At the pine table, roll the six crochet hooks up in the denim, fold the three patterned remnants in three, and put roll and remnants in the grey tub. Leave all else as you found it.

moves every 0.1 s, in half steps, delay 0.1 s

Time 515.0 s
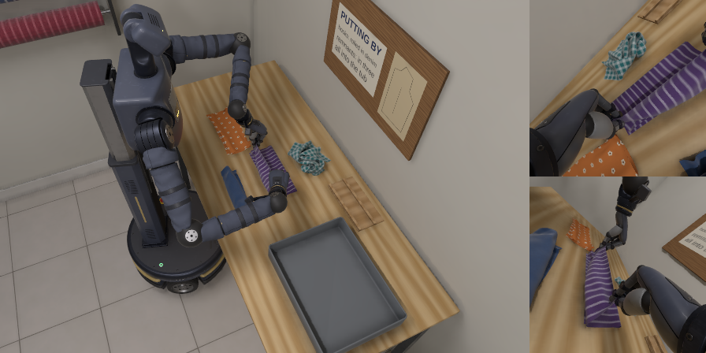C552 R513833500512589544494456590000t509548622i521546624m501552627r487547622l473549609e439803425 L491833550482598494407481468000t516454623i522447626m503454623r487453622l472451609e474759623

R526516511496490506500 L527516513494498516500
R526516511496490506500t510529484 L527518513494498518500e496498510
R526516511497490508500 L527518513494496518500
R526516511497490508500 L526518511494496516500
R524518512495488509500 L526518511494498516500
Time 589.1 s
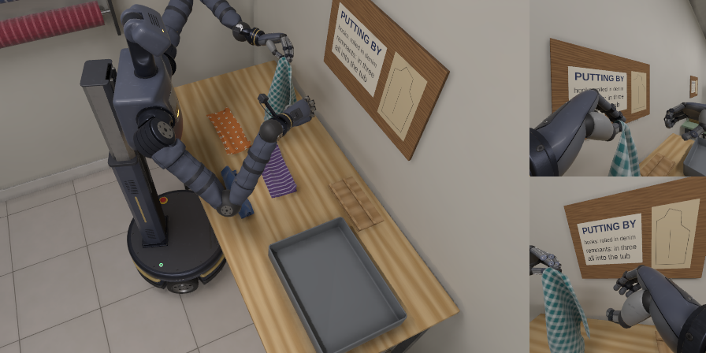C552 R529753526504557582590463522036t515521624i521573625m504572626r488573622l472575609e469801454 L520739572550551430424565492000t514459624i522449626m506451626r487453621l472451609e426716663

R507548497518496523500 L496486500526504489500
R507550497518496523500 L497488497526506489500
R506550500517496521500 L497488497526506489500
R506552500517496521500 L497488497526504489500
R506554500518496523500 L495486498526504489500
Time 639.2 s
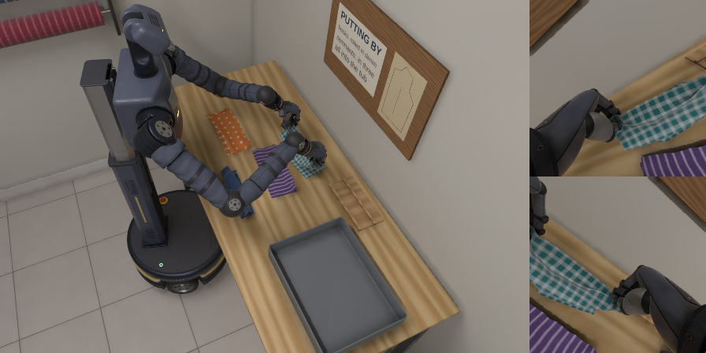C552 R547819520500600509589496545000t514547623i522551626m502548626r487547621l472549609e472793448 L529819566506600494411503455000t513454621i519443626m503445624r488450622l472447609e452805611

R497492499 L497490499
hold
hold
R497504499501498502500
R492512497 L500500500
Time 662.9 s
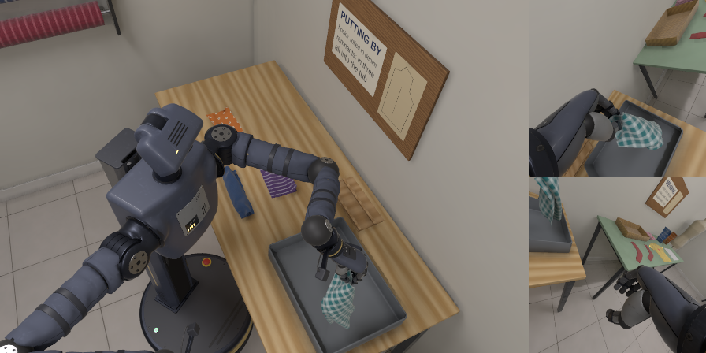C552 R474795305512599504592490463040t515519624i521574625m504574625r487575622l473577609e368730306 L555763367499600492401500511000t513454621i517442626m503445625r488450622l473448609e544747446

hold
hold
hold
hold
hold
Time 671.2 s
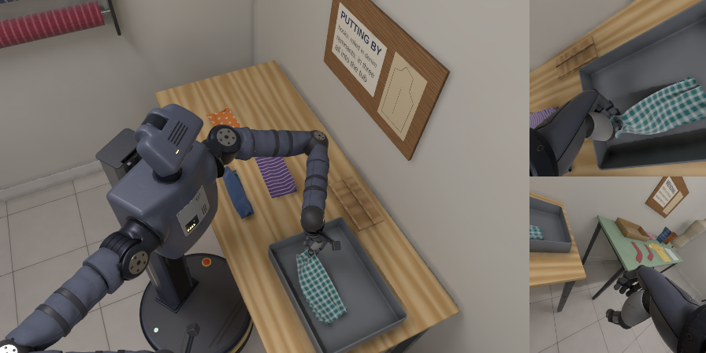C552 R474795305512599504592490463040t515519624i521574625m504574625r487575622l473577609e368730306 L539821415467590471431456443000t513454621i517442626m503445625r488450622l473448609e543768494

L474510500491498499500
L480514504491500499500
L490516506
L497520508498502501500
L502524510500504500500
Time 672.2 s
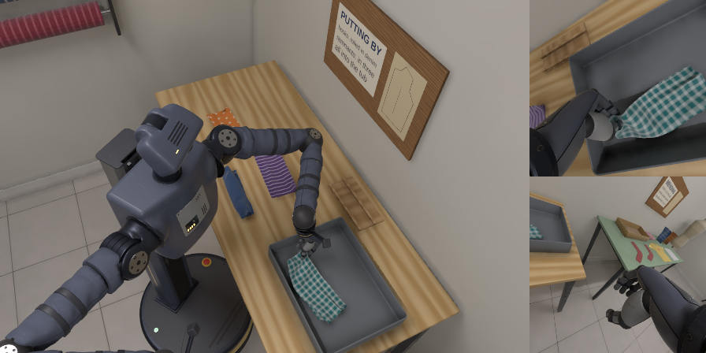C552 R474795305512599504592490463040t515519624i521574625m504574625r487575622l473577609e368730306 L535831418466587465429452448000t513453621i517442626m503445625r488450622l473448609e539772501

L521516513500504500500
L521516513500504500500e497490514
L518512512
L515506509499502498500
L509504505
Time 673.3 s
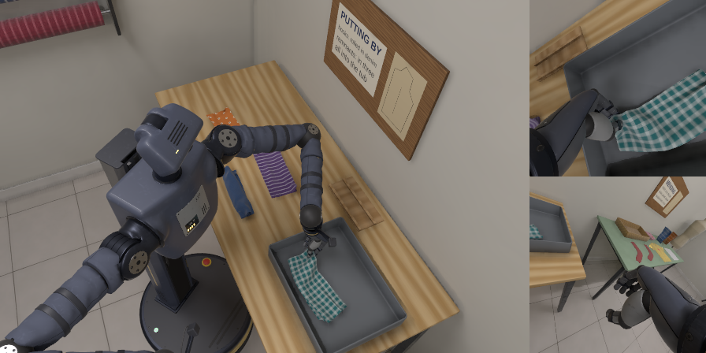C552 R474795305512599504592490463040t515519624i521574625m504574625r487575622l473577609e368730306 L541836422464587466427452451000t513453621i517442626m503445625r488450622l473448609e538771506

L509516516497502503500
L509518516498504505500
L508520514496504506500
L508518514496502506500
L508516514496502506500
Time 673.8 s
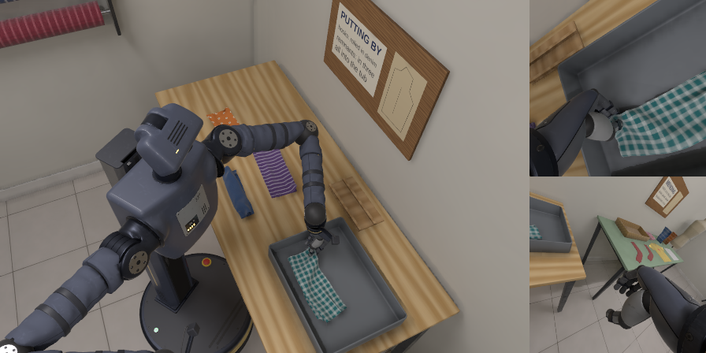C552 R474795305512599504592490463040t515519624i521574625m504574625r487575622l473577609e368730306 L543840426460585465428447455000t513453621i517442626m503445625r488450622l473448609e536771510

L507514512498502505500
L506510508497502503500
hold
L501502502
hold
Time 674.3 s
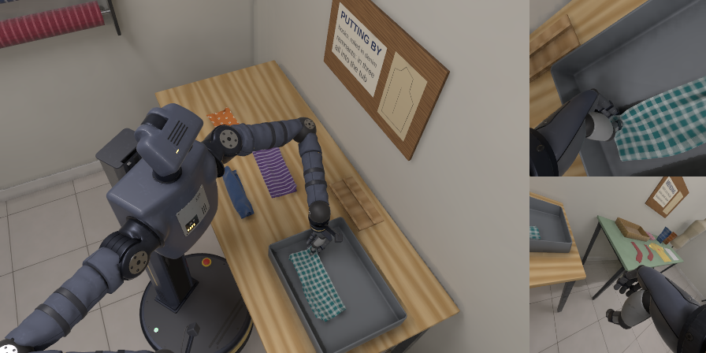C552 R474795305512599504592490463040t515519624i521574625m504574625r487575622l473577609e368730306 L544843428456582464429443457000t513453621i517442626m503445625r488450622l473448609e534771513

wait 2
L503498501
L503498503t505482492i503518493m502506497r500498500l499498500
L506496504t503504500i504502498m501495500r500492500l499489501
L506496504t501520503i502490499m501487500r500482500l499485500
L509494505t500523503i500488499m500486500r500486500l500485500
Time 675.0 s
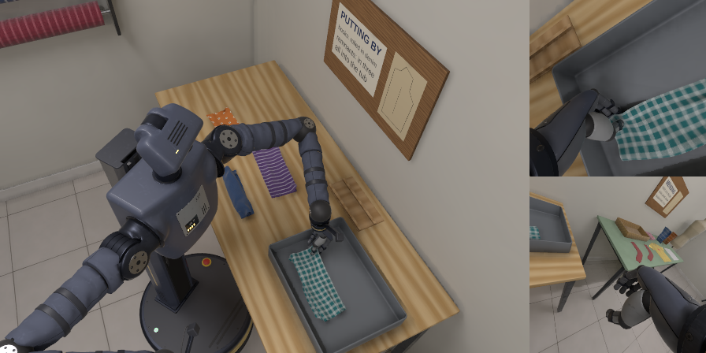C552 R474795305512599504592490463040t515519624i521574625m504574625r487575622l473577609e368730306 L545843429456582464429444457000t515455622i521442626m504443625r488445622l472442610e534771513

L509494505t500519502r500491500l501490499
L509496505t500507500i500496500m500497500r500495500
L508498503
L508496503i500501500l500499500
L507494506
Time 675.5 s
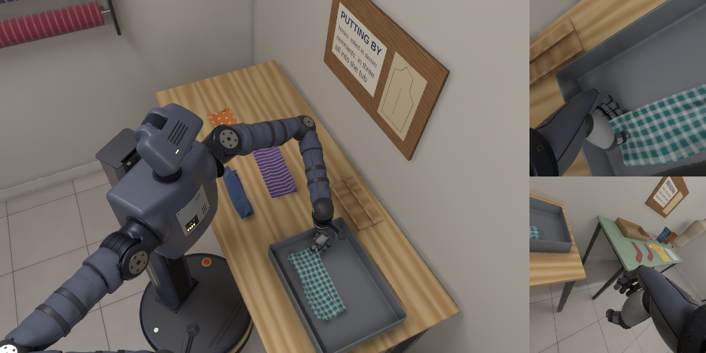C552 R474795305512599504592490463040t515519624i521574625m504574625r487575622l473577609e368730306 L548842430456582464429443457031t515476624i521430625m504431625r488431622l473429609e534770514

L509494507
L511494506
L514490507
L515484509
L513476510
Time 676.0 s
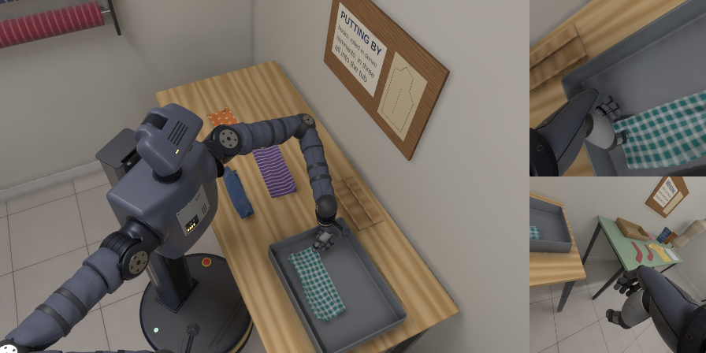C552 R474795305512599504592490463040t515519624i521574625m504574625r487575622l473577609e368730306 L551840432456582464429443457030t515476624i521431625m504431625r488431622l473428609e534769515

L512468508
L509460505
L505452502
L501452502
L500456500
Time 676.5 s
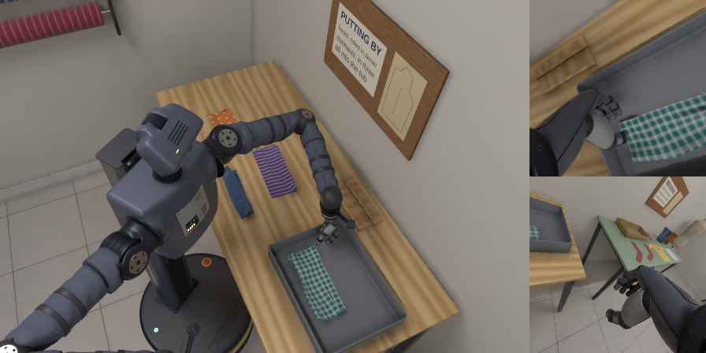C552 R474795305512599504592490463040t515519624i521574625m504574625r487575622l473577609e368730306 L553829434456582464429444457030t515476624i521431625m504431625r488431622l473428609e533765517

L500474500
hold
hold
L500500500
R503500503t500505500i500497500m500496500r500495500l500496500 L498498501500502500500
R517504515i500496500m500495500 L502492504501506497500
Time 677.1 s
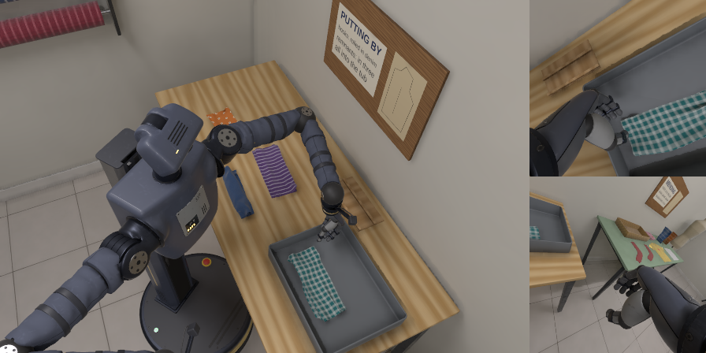C552 R474795305512599504592490463040t515519624i521574625m504574625r487575622l473577609e368730306 L553825434456582464429444457030t515476624i521431625m504431625r488431622l473428609e533763518

R531506526501500502500i500496500l500496500 L505488507500508496500
R534508529t500506499i500497500m500499500e531670481 L507484506501510493500
R534508529501500502500t500501500e548660491 L507484506501512493500
R538506534t500505499i500498500m500498500e560622494 L506484508500512494500
R543508541499500503500t500498500i500500501m500499500 L506482510500512494500e496486510
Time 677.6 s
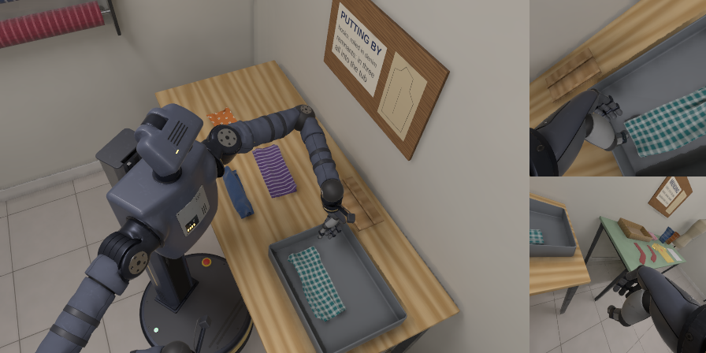C552 R481797311511599505592492462028t515527624i521569625m504570625r487570622l473572609e374761302 L554822435457585468424447463030t515476624i521431625m504431625r488431622l473428609e533762519

R554510551 L510478513500516489500e494484511
R565512562502500504500i500501500m500501500 L511476515501520487500e491486515
R568514569502500504500 L511478515501522487500e490484517
R567514572502500504500 L513482516501522487500e489488515
R564514571502502504500 L513488516502522488500e489492515
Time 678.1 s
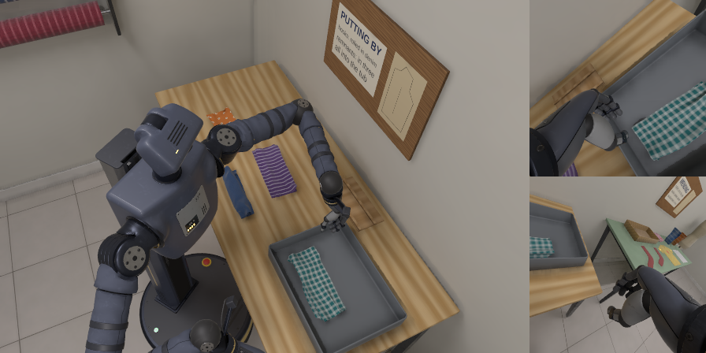C552 R496800326508599506592494462029t515525624i521569626m504569625r487570622l473572609e401785303 L557816439461589475414456476030t515476624i521431625m504431625r488431622l473428609e531758523

R562512571 L511494517502520488500
R559512575501500502500 L513494516501520487500
R559514575502500504500 L513496516500520489500
R558514576 L513496516500520489500
R558512577501500502500 L513496516501518487500
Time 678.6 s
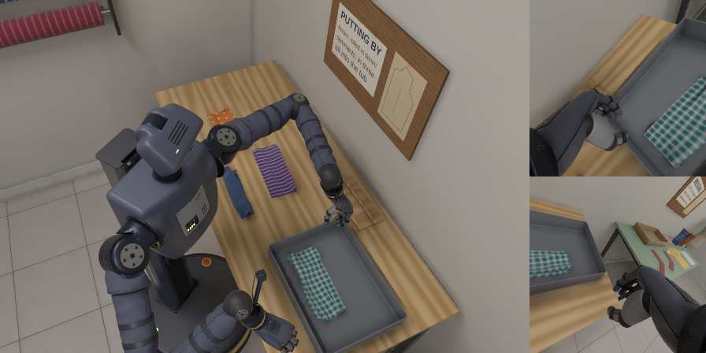C552 R513804346505600507592498461030t515525624i521570625m504569625r487570622l473572609e429794312 L561814444467593483406466493030t515476624i521431625m504431625r488431622l473428609e527756528

R557512578501500502500 L513496516501518487500
R555512579502500504500 L513496516500520489500
R553512580 L513496516500520489500
R552512582501500502500e569498556 L515498515502518488500
R550514583501500502500e566480544 L515498515502518488500
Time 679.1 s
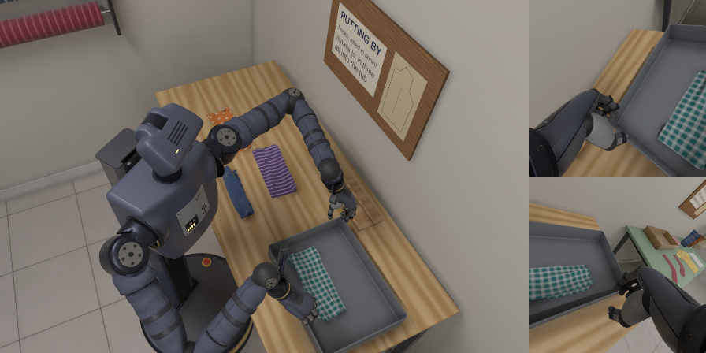C552 R529807367502600508592501461030t515525624i521570625m504569625r487570622l473572609e451797326 L565813448476596489403477511030t515476624i521431625m504431625r488431622l473428609e523754532

R550512583501500502500e568458532 L515498515500520489500
R548512584501500502500e566458539 L515498515499520487500
R546512585503502503500e559476558 L515498515501518487500
R545510587e552484567 L515498515502518488500
R542508584501500502500e553468558 L514498514500518489500
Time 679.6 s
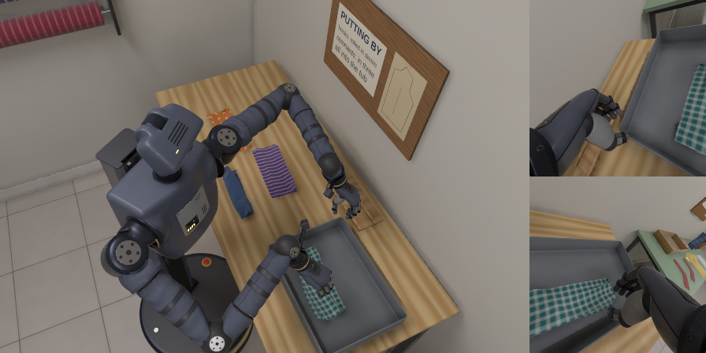C552 R542811390499600509592505461030t515525624i521570625m504569625r487570622l473572609e468790339 L570813452485599493405488528030t515476624i521431625m504431625r488431622l473428609e519752536

R533508569e543460541 L512500512501516491500
R522506547e530464524 L508500508500510494500
R509502522502500499500 L503498503
hold
R499500498 L499498498500502500500
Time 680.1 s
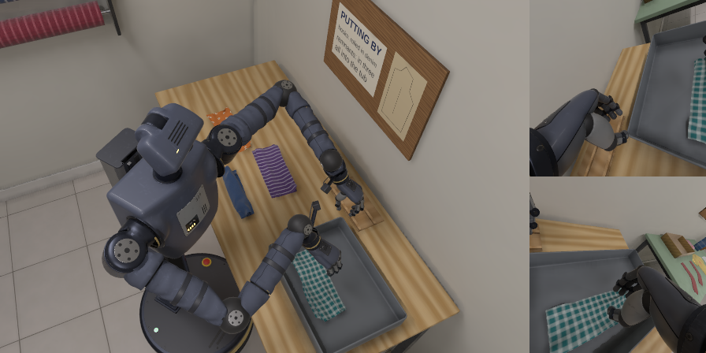C552 R550813406498600509592506461030t515525624i521570625m504569625r487570622l473572609e478782349 L573813455491599495408494539030t515476624i521431625m504431625r488431622l473428609e517750538

hold
hold
B500500501
B500500507
B500500518
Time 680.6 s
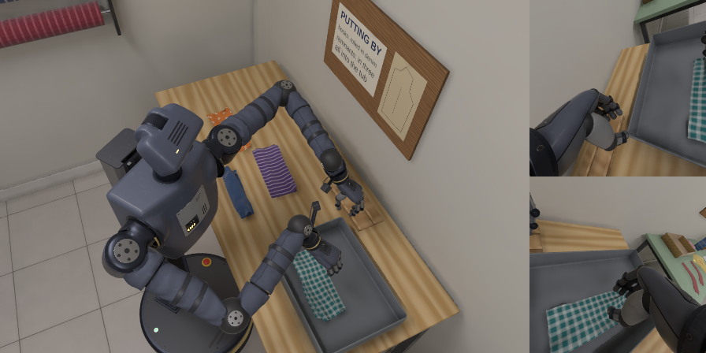C552 R550813406498600510592506461030t515525624i521570625m504569625r487570622l473572609e478782349 L573813455491599495408494540030t515476624i521431625m504431625r488431622l473428609e517750538

B500500530
R500498504 L500500504500498500500 B500500540
B500500550
R499500503 L499500503 B500500559
B500500566
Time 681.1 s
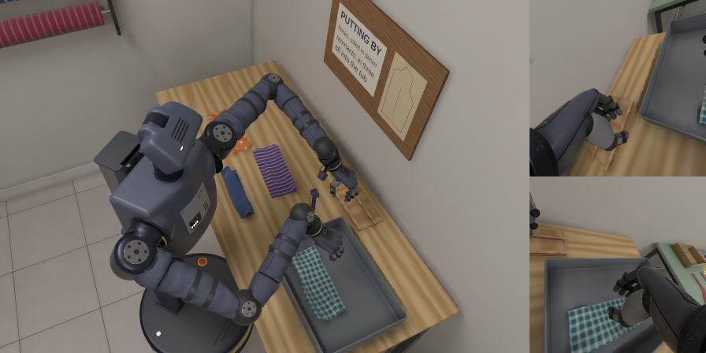C552 R552813422497600509596506472030t515525624i521570625m504569625r487570622l473572609e488782357 L569813474492599494404494528030t515476624i521431625m504431625r488431622l473428609e503750549

R499500503 B500500571
L499500503 B500500575
B500500578
B500500579
B500500577
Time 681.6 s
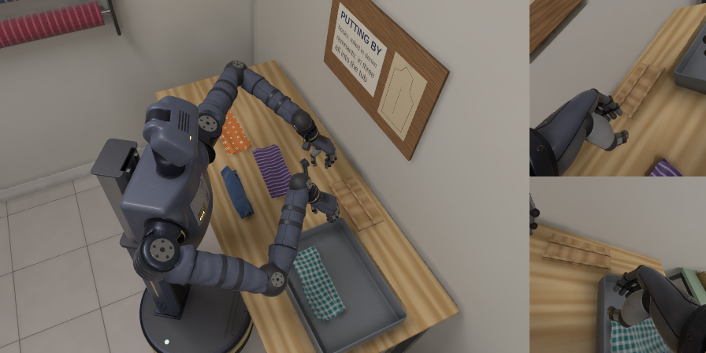C552 R551813458494600508600506499030t515525624i521570625m504569625r487570622l473572609e506782378 L553813512494599492400494501030t515476624i521431625m504431625r488431622l473428609e469750567

B500500574
B500500569
B500500563
B500500555
L501498497 B500500546
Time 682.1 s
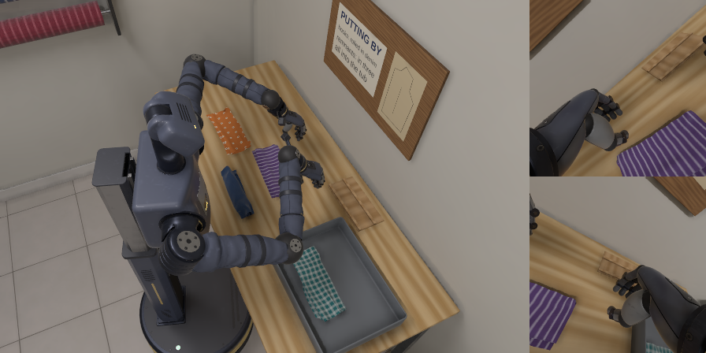C552 R539813491492600506596506526030t515525624i521570625m504569625r487570622l473572609e518782402 L527813544496599490404494474030t515476624i521431625m504431625r488431622l473428609e431750574

R501500497 B500500536
L503500497 B500500525
R503500497 L503500497 B500500513
R503500497 L503500497
hold
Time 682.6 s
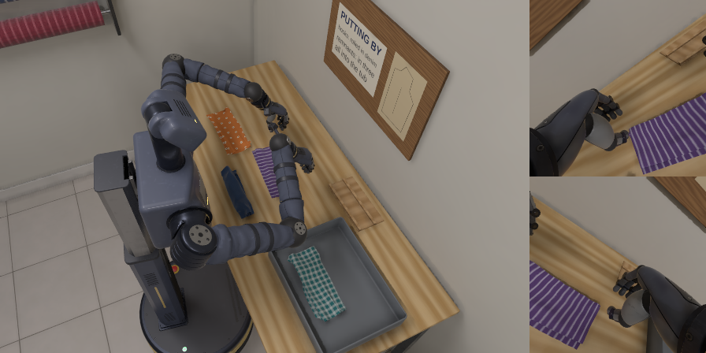C552 R532813505492600505593506537030t515525624i521570625m504569625r487570622l473572609e521782414 L513813556498599490408494462030t515476624i521431625m504431625r488431622l473428609e415750574

hold
hold
hold
R498516505e503494501 L501516502
R496536510501502497500e503490503 L503536503501502497500
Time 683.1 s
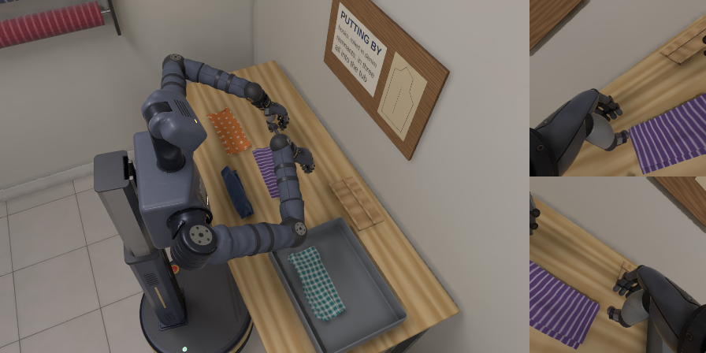C552 R532813505492600505593506537030t515525624i521570625m504569625r487570622l473572609e521782414 L513813556497599490408494462030t515476624i521431625m504431625r488431622l473428609e415750574

R494552516502504495500e503488507 L506554504502506495500
R492562518502506495500e500490511 L505564507502506495500
R492566516502506495500e492504512 L505566507502506495500
R494560511502506495500e486516512 L504562505502506495500
R494554507503506497500 L501554502502504495500
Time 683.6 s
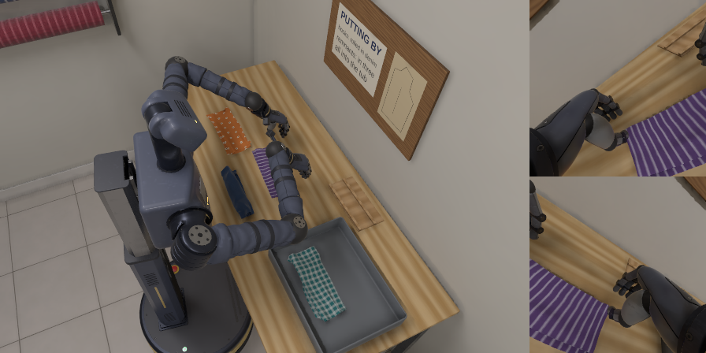C552 R531827509496600506594502534030t515525624i521570625m504569625r487570622l473572609e521780416 L515827557500600491406498466030t515476624i521431625m504431625r488430622l473428609e417754574

R495550504503504497500 L499550498502504495500
R498544501 L499544498
R497538499 L497538499
R499530498 L498528501
R497520499 L497518499
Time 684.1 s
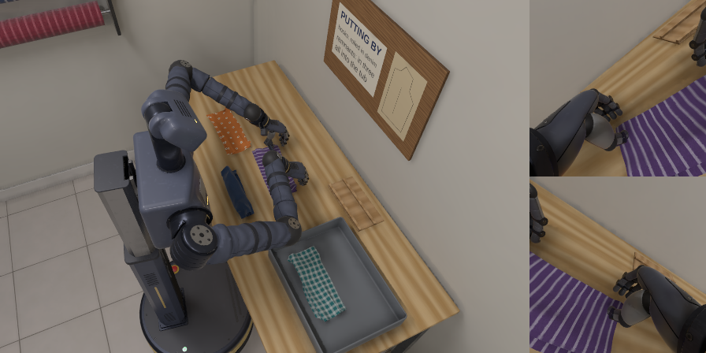C552 R530840510499600508595499531030t515525624i521570625m504569625r487570622l473572609e517786417 L515840557503600493405501469030t515476624i521431625m504431625r488431622l473428609e420758574

L497508499
hold
hold
R501508497 L502508499
R501518497 L502516499
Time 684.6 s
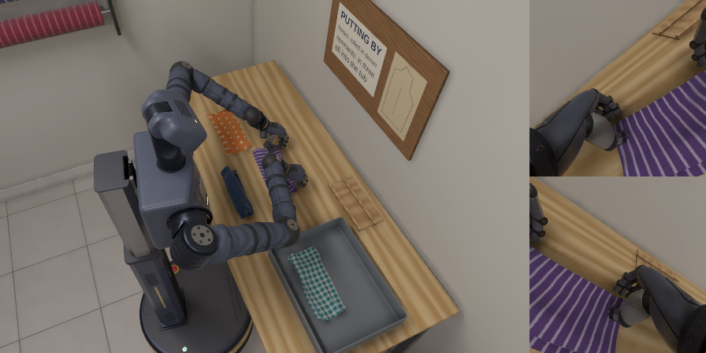C552 R529843510499600508595499531030t515525624i521570625m504569625r487570622l473572609e516788417 L514843557503600493405501469030t515476624i521431625m504431625r488431622l473428609e420758574

R500520500 L500518500
R498516501 L500516500
R500512500 L499514498
R500510500 L500510500
L498508501
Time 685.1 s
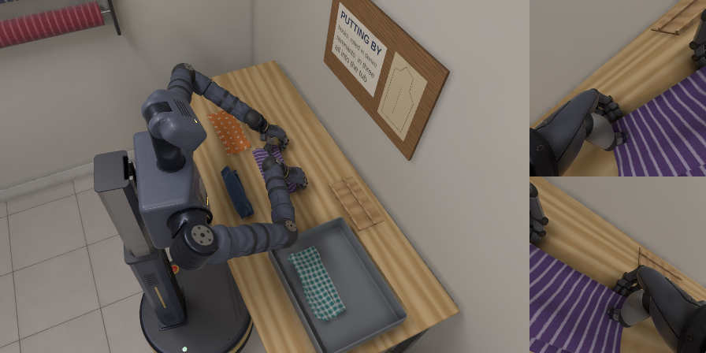C552 R529847510499600508595499531030t515525624i521570625m504569625r487570622l473572609e515789417 L515847557504600493405501469030t515476624i521431625m504431625r488431622l473428609e422760574

Rt500499501
Lt501500501
hold
Ri500499500r500497500l500498500 Lt501499501i500501500m500501500r500501500l500501500
R499508498t501504500i500497500m500499500r500494500l500494500 Lt501496500i500502500r500506500l500506500
Rt500502500i500497500m500497500r500498500l500497500 L498508501t500498500i500502500m500503500r500502500l500503500
R497508499t501506499i500497499m500498500r500496500l500496500 L496508500t501493499i500502500m500501500r500504500l500504500
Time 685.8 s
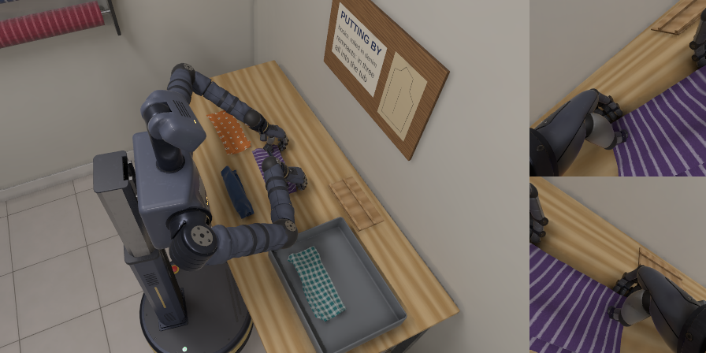C552 R529847510498600508595499531028t515526624i521568625m504569625r487567622l473569609e515790417 L514847557503600493405501469028t515475625i521432625m504431625r488432622l472430609e422760574

Rt500502500i500498500m500497500r500500499l500499500 Lt500497500i500502500m500503500r500501500l500501500
R499508498t501503500i500498500m500499500r500496500l500496500 L498508501t501495499m500501500r500504500l500503500
R499508498t501510498i500494499m500498499 L498508501t502487496i500507498m500504499l500503500
R499508498t500502500i500499500m500499500r500496500l500497500 L498508501t503477493i500511497m500506498r500503500l500503500
R499506498t501511497i500495498m500496499l500498500 L498506501t503475490i499513496m500507497
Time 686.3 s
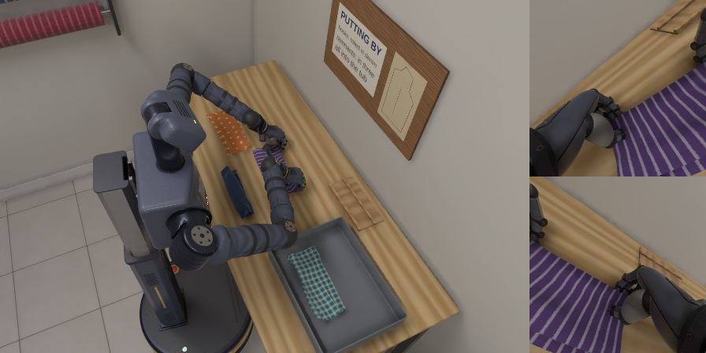C552 R528847509498600508595499531018t515531624i521563625m504566625r487563622l472564609e515790417 L513847557503600493405501469017t515467623i521436625m504435625r488437622l472435609e421760574

R497506499t502520492i500489496m500493498r500498500l500498500 L496504500t502481491i499511496m500507498r500502500l500502500
R497506497t503524490i499487496m500492498e503496501 Lt502487494i499510497r500503500l500503500
Rt502515493r500498500l500498500 Lt501491497i500509498m500503500
R498502501t501511496i500492498r500498500l500498500 L498502501t501494498i500508498r500502500l500502500
Rt501508497i500493498r500497500l500498500 Lt501497500i500506499r500502500l500502500
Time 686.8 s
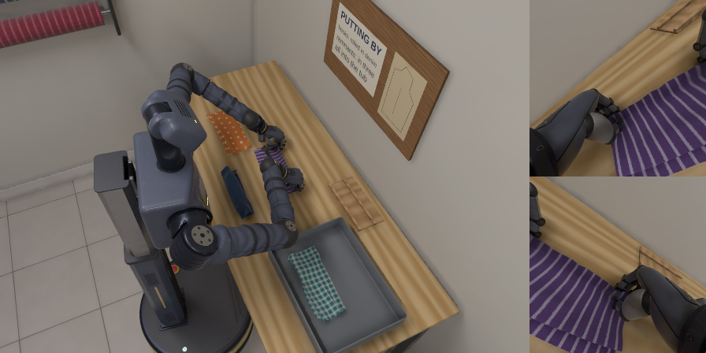C552 R528847509499600508595499531000t516544620i520558624m504560624r487560622l472561609e515789417 L513847557504600493405501469000t516454619i520441624m504441623r488441622l472439609e421760574

Rt501504499i500495499m500498500l500498500 L497504499t500501501i500504499m500501500r500502500l500502500
Rt500500501i500497500m500499501r500498500l500498500 Lt500503502i500503500m500500501r500502500l500502500
Rt500498501i500498500m500500501 Lt500504502i500502500
Rt500497501i500499500r500498500l500498500 Lt500505502i500501500m500499501r500502500l500501500
Rt499496501 Lm500500501l500502500
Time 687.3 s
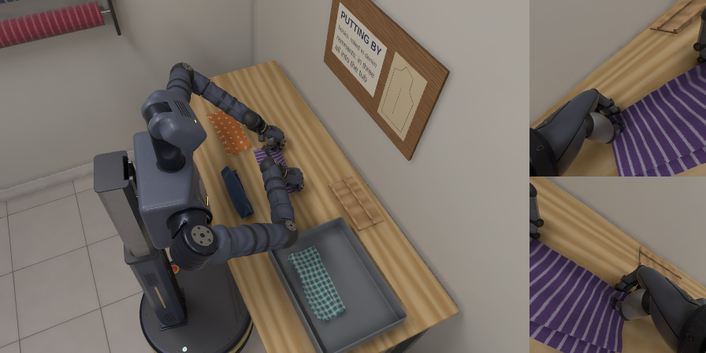C552 R528847509499600508595499531001t516542622i521558625m504559624r487556622l472558609e515789417 L513847557504600493405501469001t516457622i521442625m504442624r488444622l472442609e421760574

Rt499496502i500500501 Lt499505502
R499504498t499496502 L500504500m500499501
Rt499495502 Li500499500
Rt499496502m500500501r500499500l500499500 Lr500501500
Rr500498500 Lt499504501
